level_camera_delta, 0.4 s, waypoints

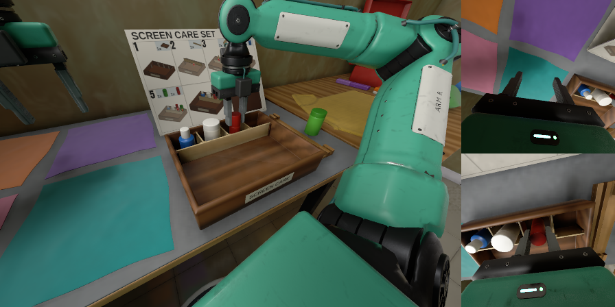R 13 204 389, 0 100 0, 88 0 47, 31. L -316 120 262, 0 100 -1, 80 1 61, 66. Base. Head -36 40. Camera 279, 0 65 76, 100 0 0

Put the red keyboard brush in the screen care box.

R500506499500500500492 B500500500
